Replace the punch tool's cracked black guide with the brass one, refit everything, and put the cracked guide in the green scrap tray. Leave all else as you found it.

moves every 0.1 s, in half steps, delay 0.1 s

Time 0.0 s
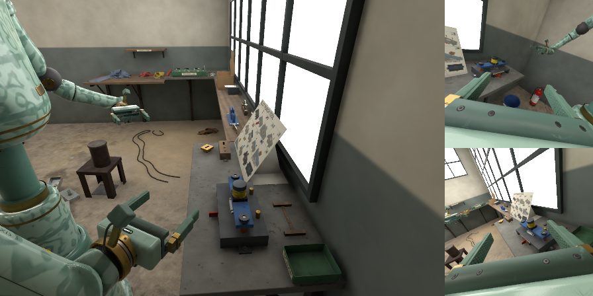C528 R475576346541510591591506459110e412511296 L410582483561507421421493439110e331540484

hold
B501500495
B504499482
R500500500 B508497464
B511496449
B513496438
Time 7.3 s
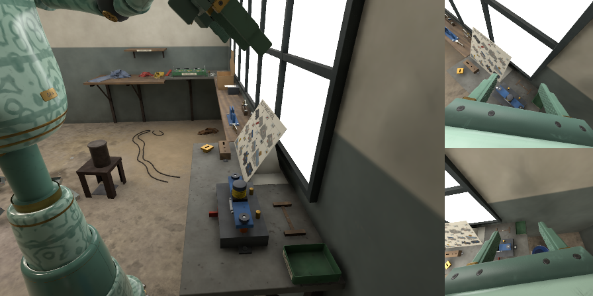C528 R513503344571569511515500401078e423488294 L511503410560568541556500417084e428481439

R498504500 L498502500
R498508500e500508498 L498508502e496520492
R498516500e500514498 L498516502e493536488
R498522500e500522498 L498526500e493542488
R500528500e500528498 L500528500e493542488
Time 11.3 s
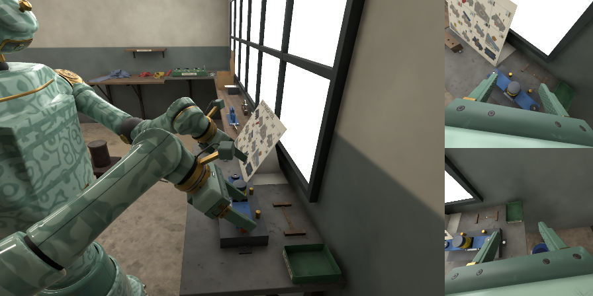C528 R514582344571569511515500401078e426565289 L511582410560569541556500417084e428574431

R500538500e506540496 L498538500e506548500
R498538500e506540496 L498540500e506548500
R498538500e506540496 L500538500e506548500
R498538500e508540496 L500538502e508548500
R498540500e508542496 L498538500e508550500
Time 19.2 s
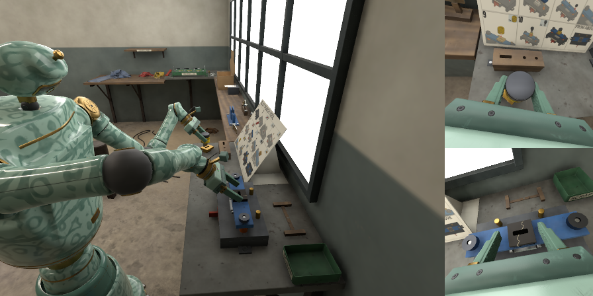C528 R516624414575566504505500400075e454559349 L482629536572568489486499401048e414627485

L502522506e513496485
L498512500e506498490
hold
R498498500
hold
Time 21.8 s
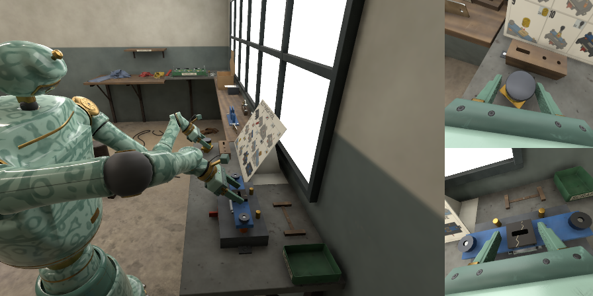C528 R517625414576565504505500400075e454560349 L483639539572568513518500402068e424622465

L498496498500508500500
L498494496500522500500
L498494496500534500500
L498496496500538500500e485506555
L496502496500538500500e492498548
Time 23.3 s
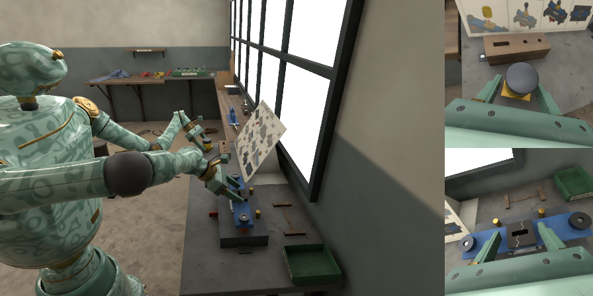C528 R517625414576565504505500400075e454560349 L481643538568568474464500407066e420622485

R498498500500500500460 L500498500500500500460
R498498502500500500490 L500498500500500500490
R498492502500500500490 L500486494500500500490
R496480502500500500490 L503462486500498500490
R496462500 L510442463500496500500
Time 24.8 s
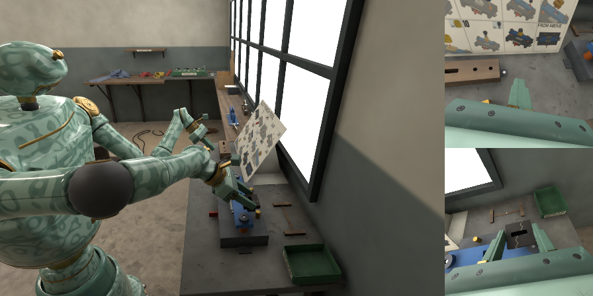C528 R524613392575566505506500400053e453553328 L491628504569570484476501403000e424622455

hold
hold
hold
R503488484 L483498515500486500540
R510482461 L467498530500472500540
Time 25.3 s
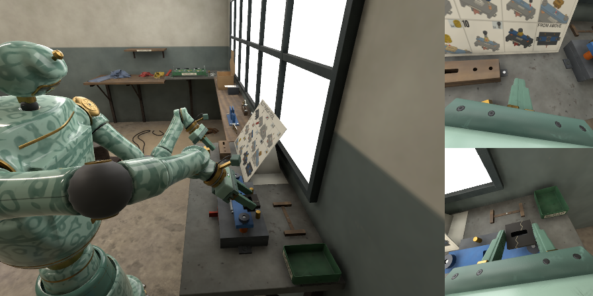C528 R524613392575565505507500400053e453553328 L491628504569570484476501403000e424622456

R517494437500498500500 L460500536500464500540
R522516421 L460504536500464500538e489508478
R526538417 L462508538500464500500e481516489
R526548419500498498500 L462508538500464500500e478520495
R524548421 L460508538500466500500e478520497
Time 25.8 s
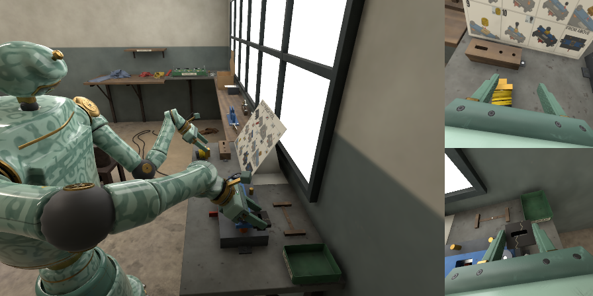C528 R530617374575566506508500400053e450556316 L481629514571570506508501400078e421625451

R522544421500498500500 L462506534500468500500e478518497
R517542437 L475504521500478500500e486510499
R510538457 Le494502500
R505522480 L498500502
hold
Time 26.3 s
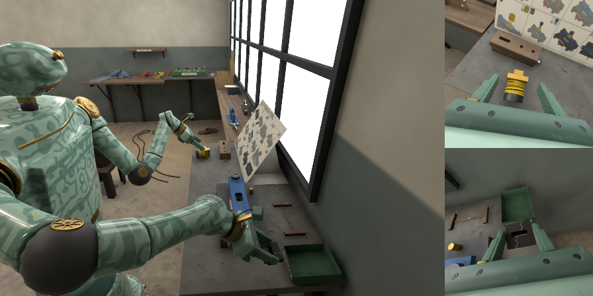C528 R535629358575565507509500400053e447564306 L475630520568570519527500404078e417628450

R498496500
hold
R498498500
hold
L500500500
hold
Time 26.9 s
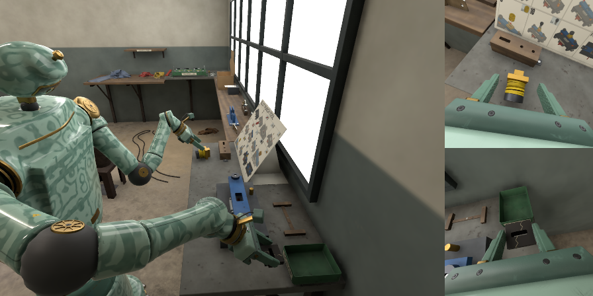C528 R535630357575566507509500400053e447565306 L475630520568570519527500404078e417628450

L500500500
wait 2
L514526505e488510507
L526552509e484512507
L527554511
L520542507500500500500
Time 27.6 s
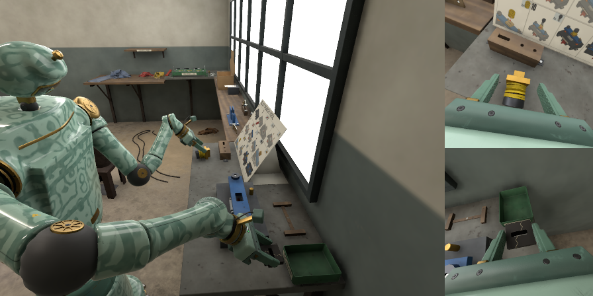C528 R535630357575566507509500400053e447565306 L478636521568571519527500404078e415630451

L510522502
hold
hold
hold
hold
L498498500500500500460
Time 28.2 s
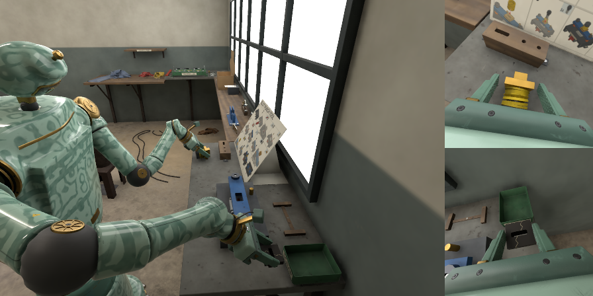C528 R535630357575566507509500400053e447565306 L481642522568571519527500404078e415630450

L498498500500500500460
L498498502500500500460
L498498500500500500460
L498496500500498500490
L498486500496496500490
L498474500490492502490
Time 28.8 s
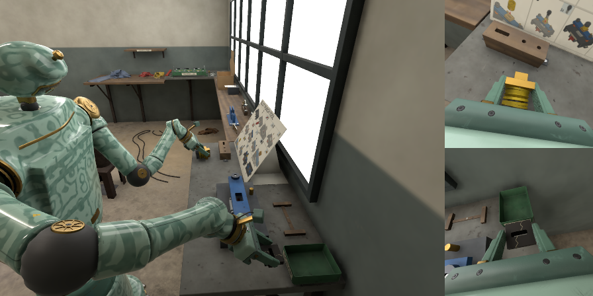C528 R535630358575566507509500400053e447565306 L481642522568571519527500404050e415630450

L498464500484484503500
L498466498476478505500
L498466492472476505500e517488523
L501470488472476505500e511492524
L505476484472474507500e517486511
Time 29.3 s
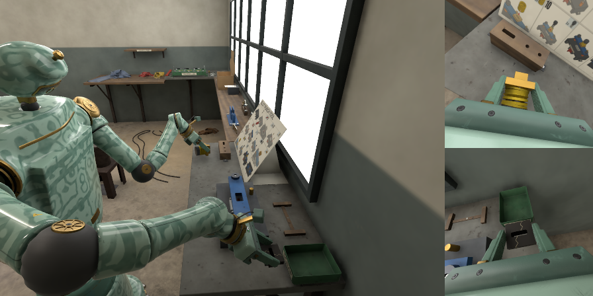C528 R535630358575566507509500400053e447565306 L481636521562577516541485410050e420626453

L509484480472474507500
L509490478472474507500
L509492476472476505500
L511494475472474505500
L511496473472474505500
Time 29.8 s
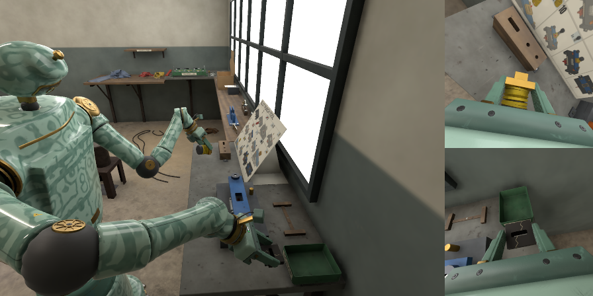C528 R535630358575566507509500400053e447565306 L483633516554583509562468429050e425621454

L511496473472476505500
L509498476472476507500
L509498476470474507500
L511496475472474505500
L511496473472476505500
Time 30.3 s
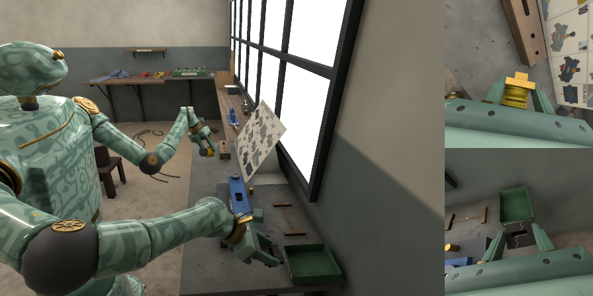C528 R535630358575566507509500400053e447565306 L487634510548588499578457455050e429616452

L511496473470476505500
L511498475472476507500
L511496475472474507500
L511496475472474505500
L511496475470476505500
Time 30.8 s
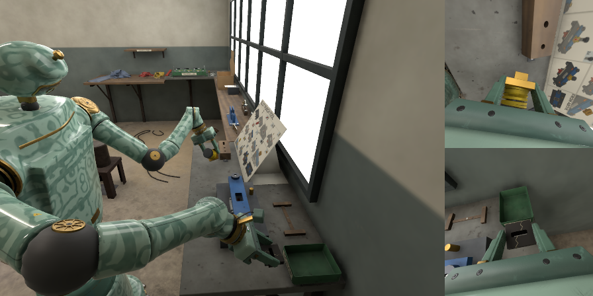C528 R535630358575566507509500400053e447565306 L490635503544589487588455486050e432611451

L511496475470476505500
L511496475472474505500
L511494473472474505500
L511496473472476505500
L513494475470476505500
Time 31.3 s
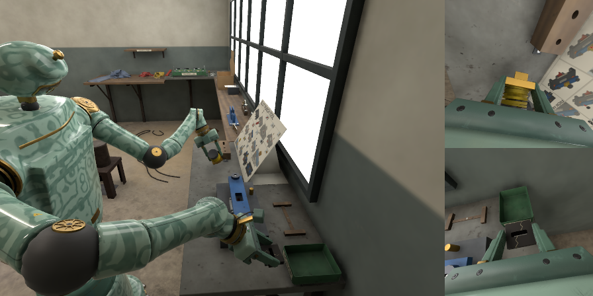C528 R535630358575566507509500400053e447565306 L494636497544586475590460518050e434608450

L513496475470474505500
L513496477472474505500
L513498477472476505500
L511500477470476505500
L511502477472476505500
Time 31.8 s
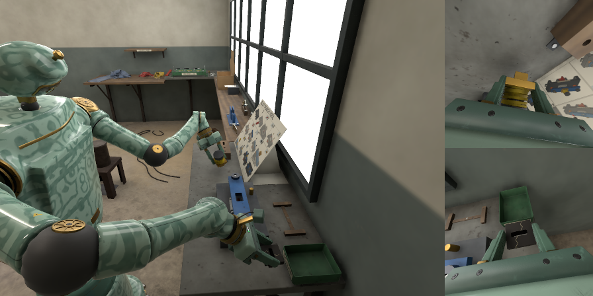C528 R535630358575566507509500400053e447565306 L498637490546581463584474547050e436605449

L509504480472474505500
L509506482470474505500
L505512488470476505500
L502516494474478505500
L498522498484486503500
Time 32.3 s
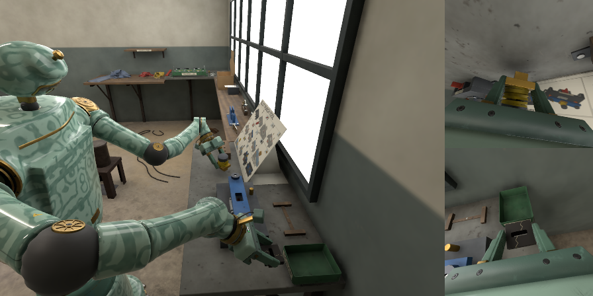C528 R535630358575566507509500400053e447565306 L502640485551573454571494570050e437604448

L498524498
L496514500
hold
hold
L496504500502500502500
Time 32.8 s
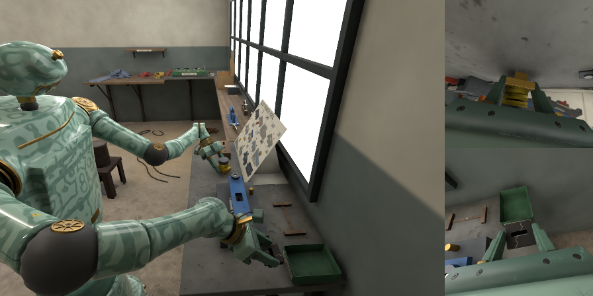C528 R535630357575566507509500400053e447565306 L502645485553570452567500574050e436604449

L496502500
hold
L498506498502500502528
hold
hold
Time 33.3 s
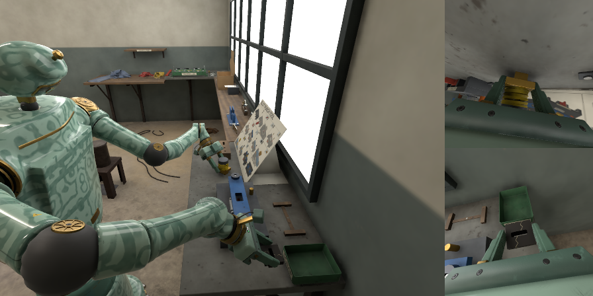C528 R535630358575566507509500400053e447565306 L502646485553570452567500575064e436605449

hold
L496492502
L490476510
L481458519498500498500
L475450525502504498500
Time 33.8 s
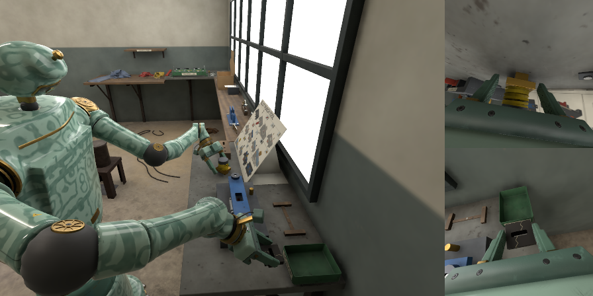C528 R535630357575566507509500400053e447565306 L501644486553571453567500575078e436604449

L473452525510508500500
L477464519520514501500
L484476511526518501500
L490484504528522503500
L492484502530522503500
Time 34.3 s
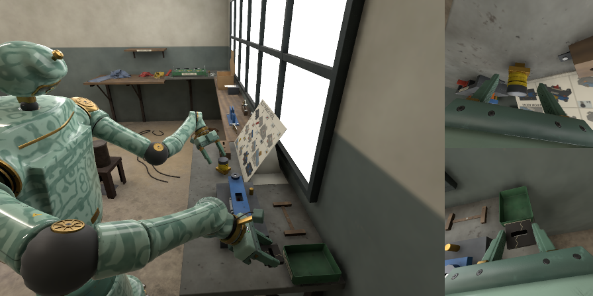C528 R535630357575566507509500400053e447565306 L495634491549576457573491568078e436605451

L494482500532522501500
L496482498532520501500
L498482496530522503500
L498484496530522503500
L500484498530520501500
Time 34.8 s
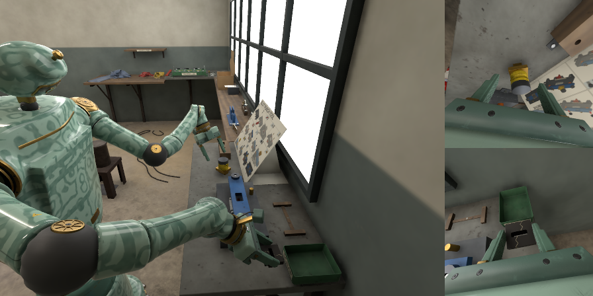C528 R535630357575566507509500400053e447565306 L494630491540587472585476547078e436604447

L500484496530520501500
L500484494532522503500e489514488
L500486494530522503500e486526497
L500486494530520501500e482530501
L500486492530520501500e482530503
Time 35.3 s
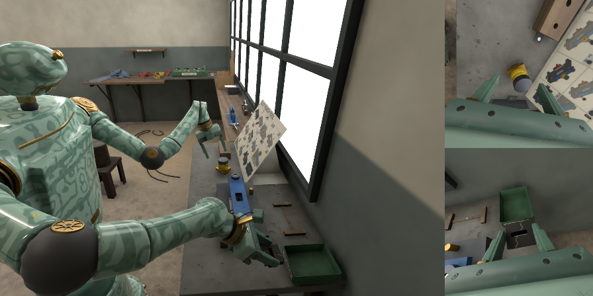C528 R535630357575566507509500400053e447565306 L495626489535593490592467521078e434606444

L502488490530522501500e480530505
L501492488530522501500e480532507
L503496488530520501500e478534511
L503500488530520503500e477536515
L503502488530522503500e477536519
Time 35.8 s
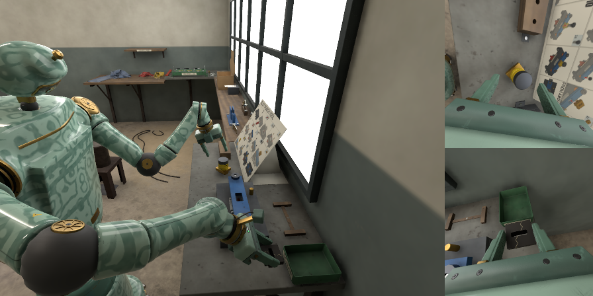C528 R535630357575566507509500400053e447565306 L495624487535593511594466494078e429614445

L501506488530522501500e473536521
L502508490530522501500e473532515
L504508492530522501500e475530519
L504510492530520501500e475532525
L502512492530520501500e473530521
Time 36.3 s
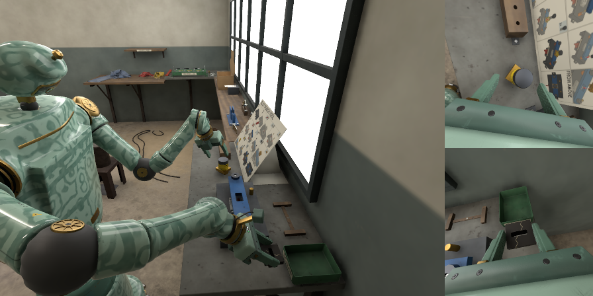C528 R535630357575566507509500400053e447565306 L497625484537588530590473467078e423623450

L502512492530522501500
L502512494530522501500
L502512494530520503500
L504512494530520503500
L504512494530522501500
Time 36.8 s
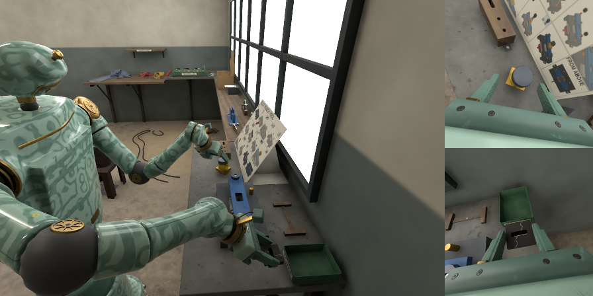C528 R535630357575566507509500400053e447565306 L498629482543578546582487444078e416630453

L502510494528520501500
L500506496518512499500
L500500498
hold
hold
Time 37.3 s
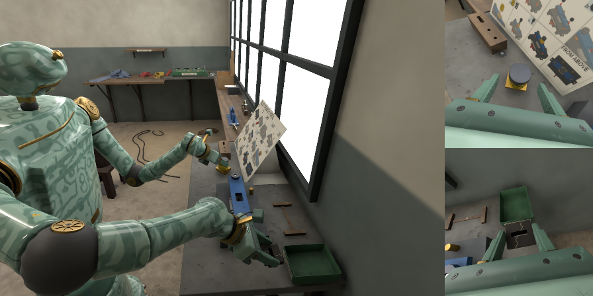C528 R535630357575566507509500400053e447565306 L498631480549568554574500433078e410633455

hold
hold
hold
L498498502
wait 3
L509526516500500500496
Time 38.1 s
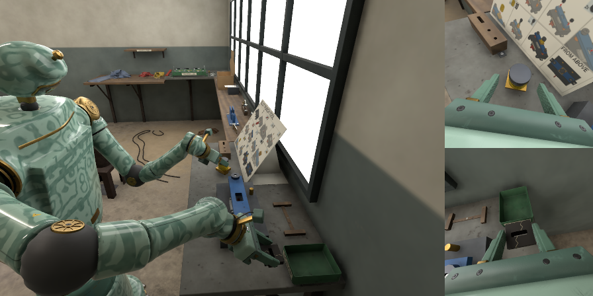C528 R535630357575566507509500400053e447565306 L498631481549568554574500433078e411633455

L521552527500498502500
L521558529
L515542519
L506524510
hold
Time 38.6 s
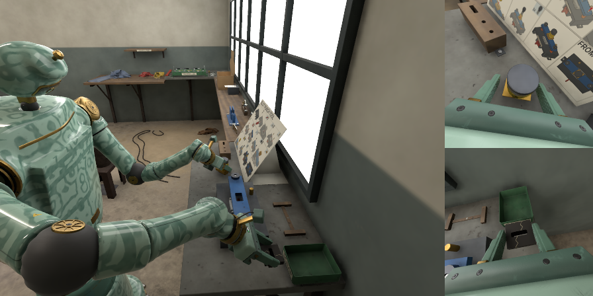C528 R535630357575566507509500400053e447565306 L503642486548569555575501434074e410634459

hold
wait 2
L498498500500500498460
L498498500500500498460
L498498500500500500460
L498498500500500500490
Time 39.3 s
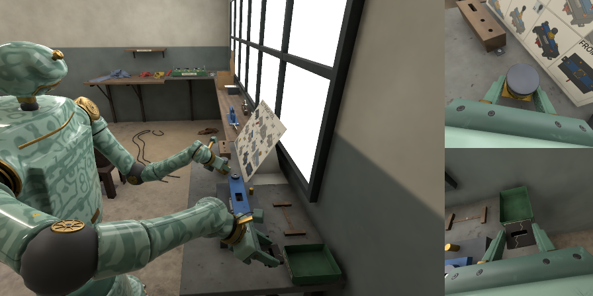C528 R535630357575566507509500400053e447565306 L503643486549568554575500434054e410634459

L498494500500500500490
L500472496500504502490
L501446488500508502500e518488501
L506422464502516502500e526480495
L509412440502522502500
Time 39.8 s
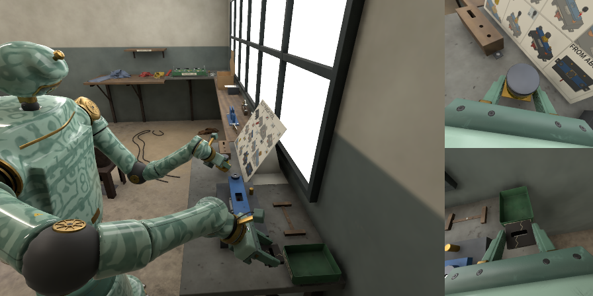C528 R535630358575566507509500400053e447565306 L503637484549570552572501431054e411633459

L514414421500526502500
L518422413500528502500
L518430409500528502500
L518430405500528502500e535466472
R496496500500498498500 L516434405502528502500e538464494
